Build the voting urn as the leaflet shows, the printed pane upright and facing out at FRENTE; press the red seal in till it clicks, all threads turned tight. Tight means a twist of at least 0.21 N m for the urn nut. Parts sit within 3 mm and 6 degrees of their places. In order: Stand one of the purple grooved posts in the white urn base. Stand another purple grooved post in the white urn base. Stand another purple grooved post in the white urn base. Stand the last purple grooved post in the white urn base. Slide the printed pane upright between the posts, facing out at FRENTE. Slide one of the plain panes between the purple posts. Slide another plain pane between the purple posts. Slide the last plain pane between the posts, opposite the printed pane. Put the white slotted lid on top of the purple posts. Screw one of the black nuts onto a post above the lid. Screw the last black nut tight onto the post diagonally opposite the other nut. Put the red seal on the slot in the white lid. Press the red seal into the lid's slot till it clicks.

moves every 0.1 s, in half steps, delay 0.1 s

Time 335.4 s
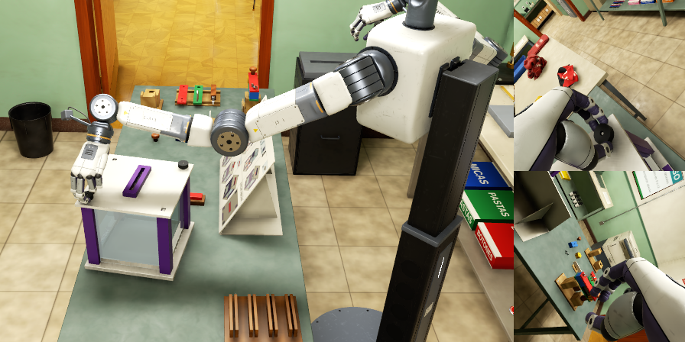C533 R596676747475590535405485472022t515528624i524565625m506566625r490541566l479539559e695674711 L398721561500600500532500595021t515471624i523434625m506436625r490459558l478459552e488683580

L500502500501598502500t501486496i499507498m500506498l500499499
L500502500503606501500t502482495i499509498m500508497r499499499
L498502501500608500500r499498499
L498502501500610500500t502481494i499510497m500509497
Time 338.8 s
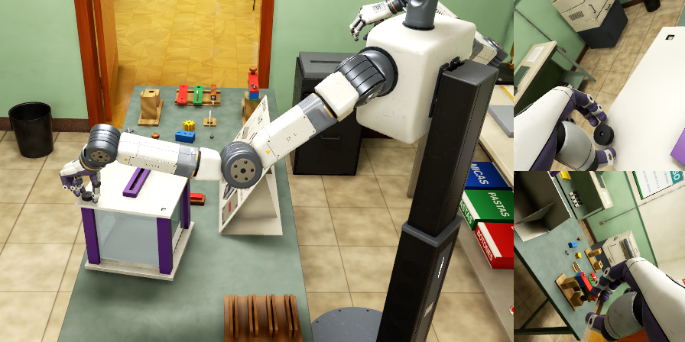C533 R596676747475590536405485472022t515528624i524565625m506566625r490541566l479539559e695674711 L398721561500600500586500449039t515480625i523426625m506426625r490460566l478461559e496690552

L500500500499390498500
L498502501499390498500
L498500501499390498500
L499500503497388499500
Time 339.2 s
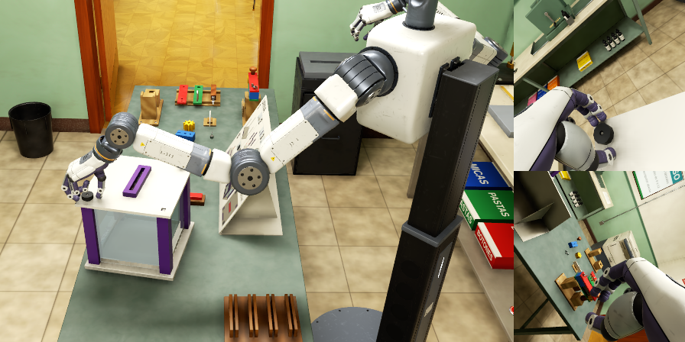C533 R596676747475590536405485472022t515528624i524565625m506566625r490541566l479539559e695674712 L398721561500600501598500518039t515480625i523426625m506426625r490460566l478461559e500698560

L498498501497388499500
L499500503497392499500
L498498501497400499500
L501498502499414498500
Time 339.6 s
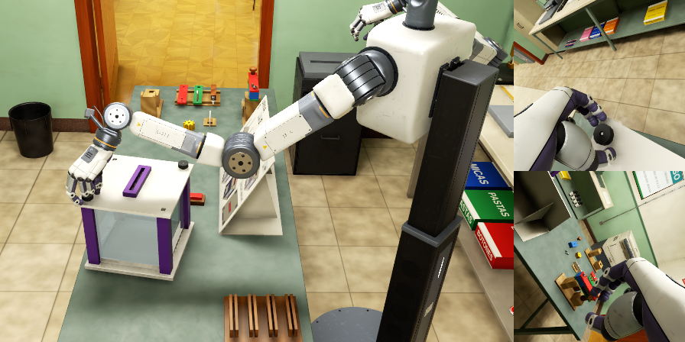C533 R596676747475590536405485472022t515528624i524565625m506566625r490541566l479539559e695674712 L398721561499600501561500579039t515480625i523426625m506426625r490460566l478461559e495693574

L500498500499436498500
L500498500499460498500
hold
hold
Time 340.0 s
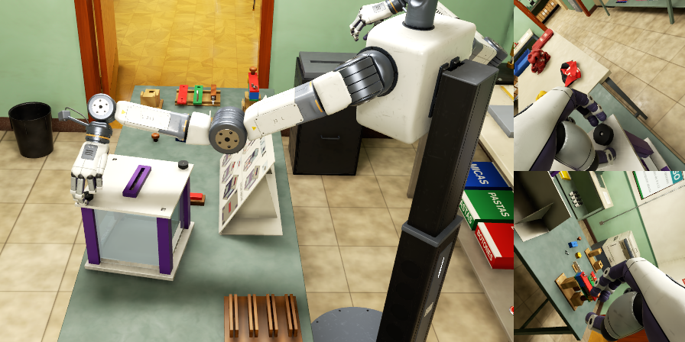C533 R596676747475590536405485472022t515528624i524565625m506566625r490541566l479539559e695674711 L398721561500600500520500598039t515480625i523426625m506426625r490460566l478461559e487680581

hold
L502500499500500500500
hold
L500502500
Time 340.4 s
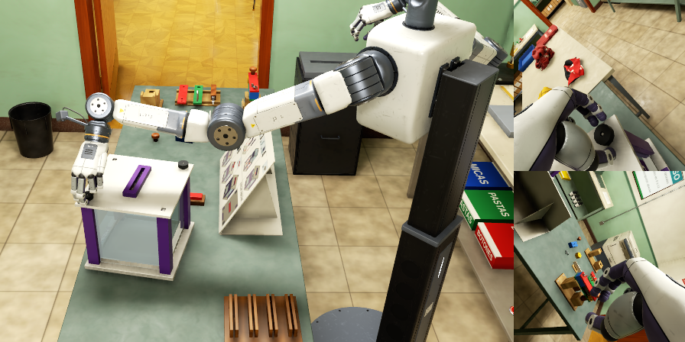C533 R596676747475590536405485472022t515528624i524565625m506566625r490541566l479539559e695674711 L398721561500600500518500598039t515480625i523426625m506426625r490460566l478461559e486679581

hold
hold
Lt500494500i500505500m500505500
hold
Li500505500m500505500
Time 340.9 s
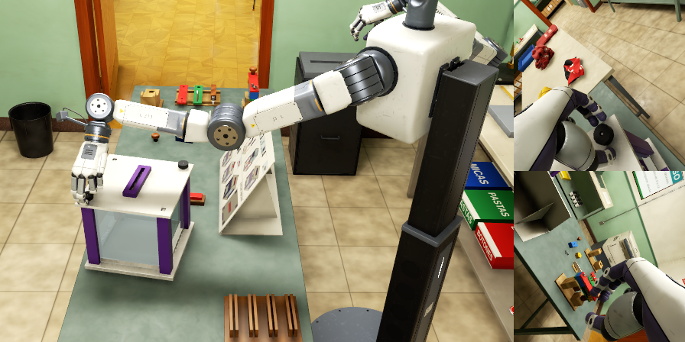C533 R596676747475590536405485472022t515528624i524565625m506566625r490541566l479539559e695674711 L398721561500600500518500598039t515480625i523426625m506426625r490460566l478461559e486679581

Lt500495500i500505500m500505500
Lt500499500i500501500m500501500
Lt501488497i500506499m500506498r500500499l501500499
Lt502474491i499512496m499512495r500500497l501500497
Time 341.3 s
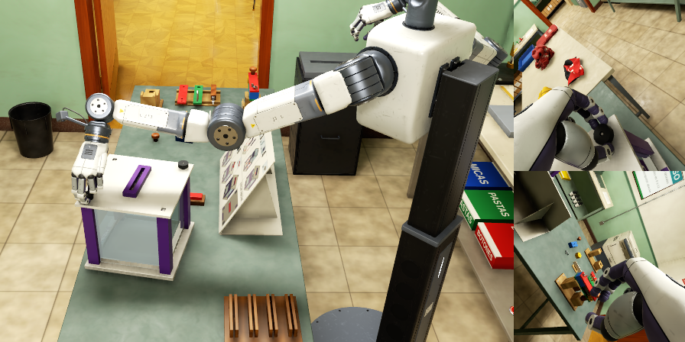C533 R596676747475590536405485472022t515528624i524565625m506566625r490541566l479539559e695674711 L398721561500600500518500598026t515474625i523433626m506433626r490460566l478461559e486679581

Lt503469488i498515495m499514494
Lr500500497
Lt504470488i498515495m500513495r500500497l501500498
Lt504471489l501499498
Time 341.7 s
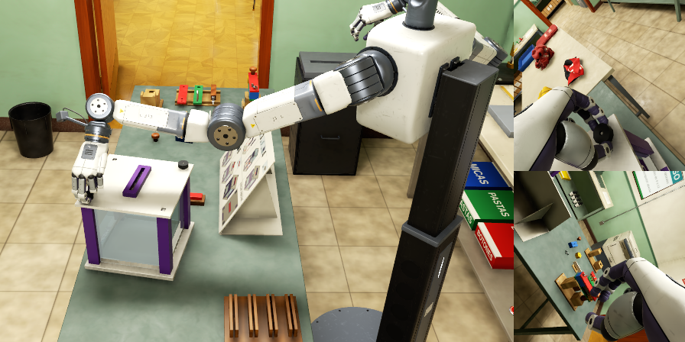C533 R596676747475590536405485472022t515528624i524565625m506566625r490541566l479539559e695674711 L398721561500600500518500598020t515471624i523435625m505436624r490460563l479461557e486679581

Lt503473490i498514496m500512496r500500497l501499498
L500498500500502500500t503474491i498513496m500511496r500500497l500500498
L500500500500516500500t502478493i498511497m500509497l500500498
L500500500500536500500t502481494i499509497m500507497r500499497l500500498
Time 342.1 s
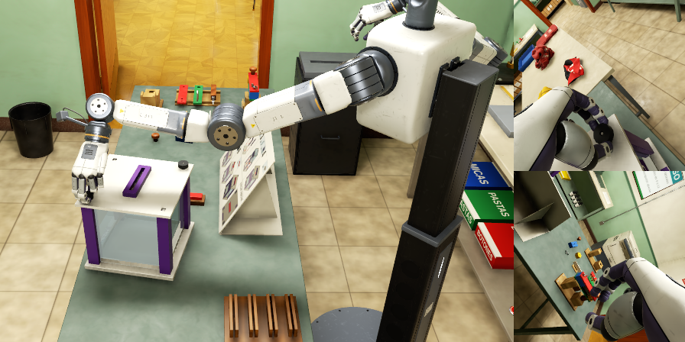C533 R596676747475590536405485472022t515528624i524565625m506566625r490541566l479539559e695674711 L398721561500600500518500598021t515471624i523435625m506436625r490460560l479460554e486679581

L499500498500560500500t502484495i499508498m500506498
L499502498502582499500t501486496i499507498m500505498l500499499
L500502500503598501500t501487496r499499499l500499499
L500502500501606502500
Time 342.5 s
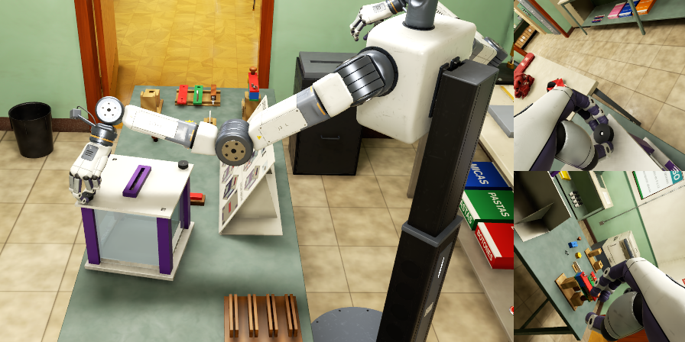C533 R596676747475590535405485472022t515528624i524565625m506566625r490541566l479539559e695674711 L398721561500600500551500586021t515471624i523434625m506436625r490459557l479460552e492690576

L500502500501610502500t501485496i499508498r500499499l500499499
L498500501500612500500t502481494i499510497m500507497r500498499
L498500501500610500500t502478493i499511497m500509497
L498500501500610500500t502477492m500509496
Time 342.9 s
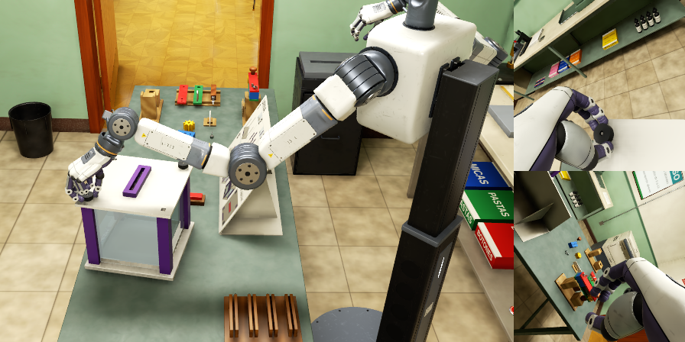C533 R596676747475590536405485472022t515528624i524565625m506566625r490541566l479539559e695674711 L398721561500600500595500531021t515471624i523434625m506436625r490458556l478458551e500698564

L498500501503612501500i499512496m500510496
L499500503503610501500i498512497
L499498503503604501500
L501498502503594501500t502478493i498511497m499509497
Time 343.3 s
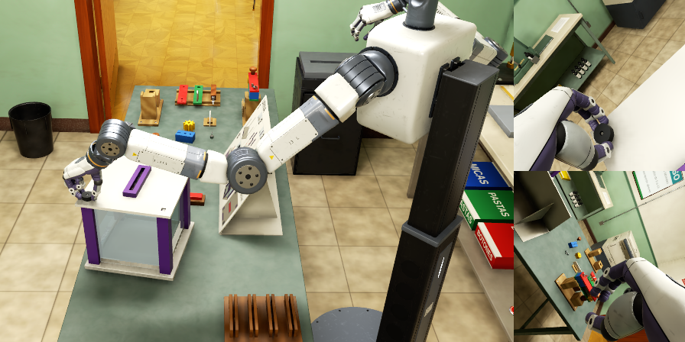C533 R596676747475590536405485472022t515528624i524565625m506566625r490541566l479539559e695675711 L398721561500600499592499460021t515471624i524435625m507436624r490457556l478458551e498692553

L501498502503574501500
L501498502501554502500t502481494i499509497m500507497
L501498502500528500500t501483495i499508497m500506498
L501498502500512500500t501485496i499507498m500505498
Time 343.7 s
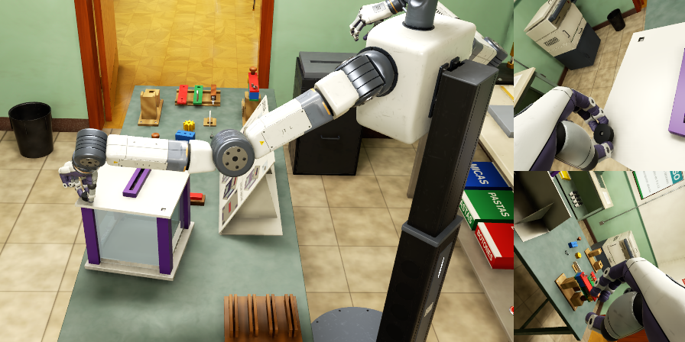C533 R596676747475590536405485472022t515528624i524565625m506566625r490541566l479539559e695674711 L398721561500600500560500420021t515471624i524435625m506436625r490457556l478458551e489679551

Lt501486496m500505498
Lt502485496
Lt502484496i499508498
Lt501492498i499504499m500503499
Lt499500500i500500499m499500500
Lt500502500i500498500m500498500
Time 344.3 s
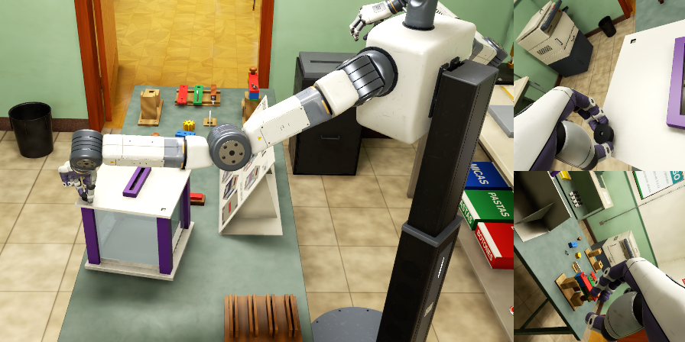C533 R596676747475590536405485472022t515528624i524565625m506566625r490541566l479539559e695674711 L398721561500600500556500417022t515472624i523434625m506435625r490457556l478458551e488676552

Lt500504500i500496500m500496500
Lt500508500i500492501m501491500r500501502l500501501
Li500494500r500503503l501503503
Lt500504500r500502506l501502505
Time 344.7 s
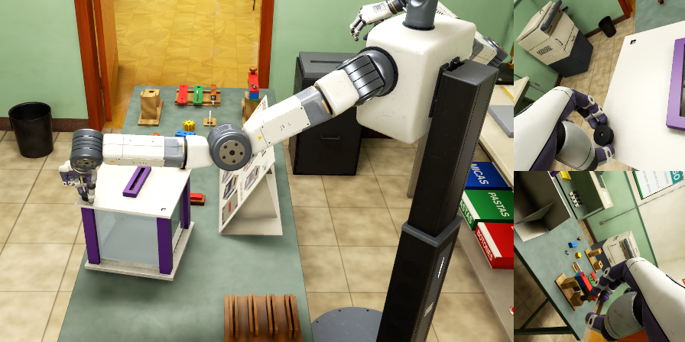C533 R596676747475590536405485472022t515528624i524565625m506566625r490541566l479539559e695674711 L398721561500600500555500417034t515478624i523428626m506429625r490458557l478459551e488676552

Lr500501504
Lr500500503l500500502
Lr500500502l500500503
L500500500500490500500r500500502
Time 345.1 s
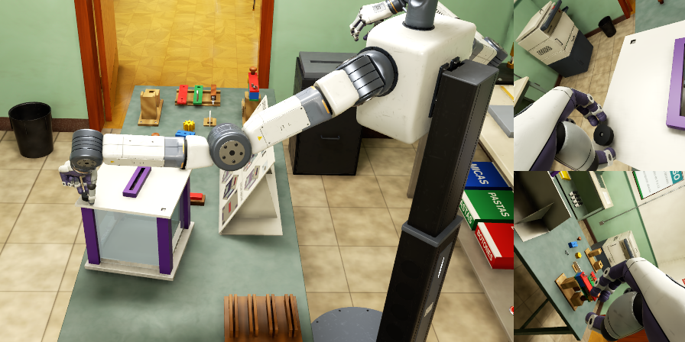C533 R596676747475590536405485472022t515528624i524565625m506566625r490541566l479539559e695674711 L398721561500600500556500417039t515481624i524427625m506426625r490459562l479461556e488676552

L500500500500474500500r500500502l500500503
L500502500500452500500r500500502
L500502500500428500500r500500502e546576501
L501502502500410500500r500500502l501500501
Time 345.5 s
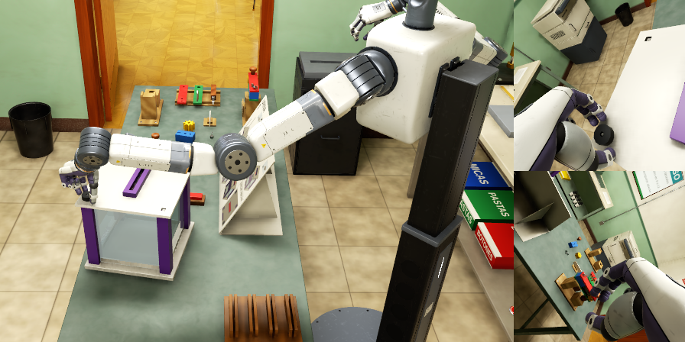C533 R596676747475590536405485472022t515528624i524565625m506566625r490541566l479539559e695674711 L398721561500600500572500431039t515481624i524427625m506426625r490460564l478461559e491682551

L501502502499398498500
L501500502499392498500e530552538
L498500501498388501500
L498500501498390501500
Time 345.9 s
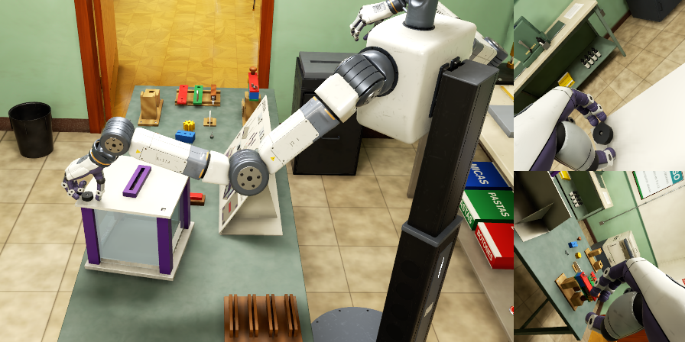C533 R596676747475590536405485472022t515528624i524565625m506566625r490541566l479539559e695674711 L398721561500600501600500492039t515481624i524427625m506426625r490460566l479461560e500695555

L498500501499390498500
L498500501499388498500
L498500501499388498500
L499498503497394499500
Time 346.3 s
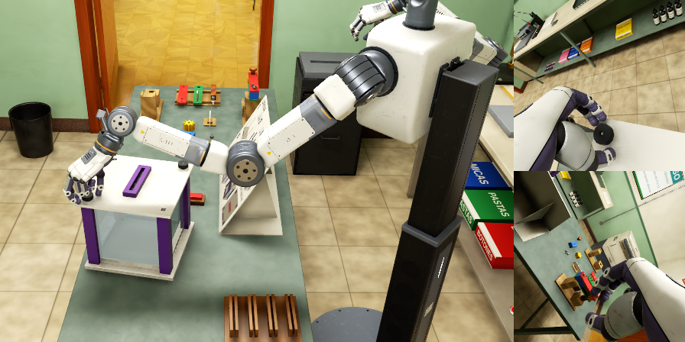C533 R596676747475590536405485472022t515528624i524565625m506566625r490541566l479539559e695674711 L398721561500600501580500561039t515481624i524427625m506426625r490460566l479461560e498697567

L499498503497400499500
L501498502499416498500
L501498502499438498500
L500498500499462498500
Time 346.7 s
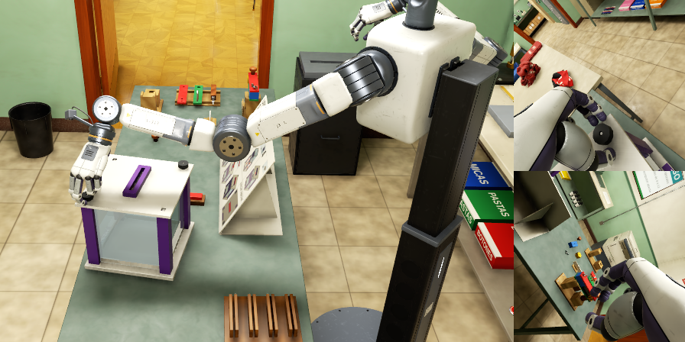C533 R596676747475590536405485472022t515528624i524565625m506566625r490541566l479539559e695674711 L398721561499600500529500596039t515481624i524427625m506426625r490460566l479461560e490686579

L500500500499482498500
hold
hold
hold
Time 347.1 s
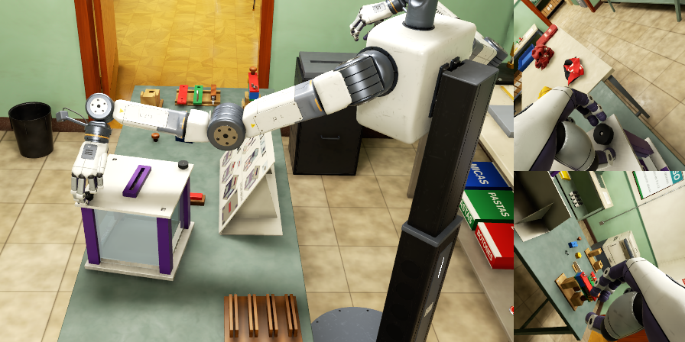C533 R596676747475590536405485472022t515528624i524565625m506566625r490541566l479539559e695674711 L398721561500600500518500598039t515481624i524427625m506426625r490460566l479461560e486679581

L500500500500500500500t500495500i500509500m500510500
hold
Lt500495500i500505500m500505500
Lt500496500m500503500
Lt500496500m500499500
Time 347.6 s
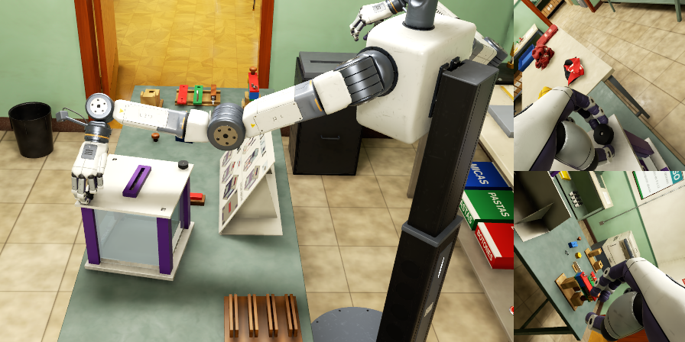C533 R596676747475590536405485472022t515528624i524565625m506566625r490541566l479539559e695674711 L398721561500600500517500598027t515476624i524434625m506434625r490460566l479461560e486679581

Lt500496500m499500500
Lt501490498i499505499m500505498r500500499l500500499
Lt502480494i499511497m499511496r500500497l500500497
hold
Lt502480493i499511497m500510496r500500497
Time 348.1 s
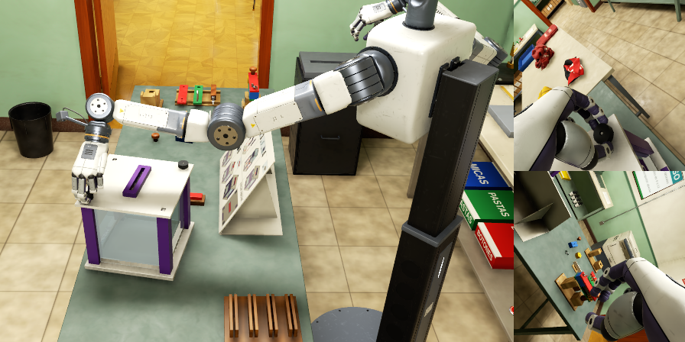C533 R596676747475590536405485472022t515528624i524565625m506566625r490541566l479539559e695674711 L398721561500600500518500598022t515471624i523434625m506435625r490460565l479461559e486679581

Lt502479493i498511497m500510496r500500497l501499497
Li498513497m500511496
L499500498500508500500t502480493r500500497
L499500498500524500500t502481494i499512497m500510497r500500497l500500498
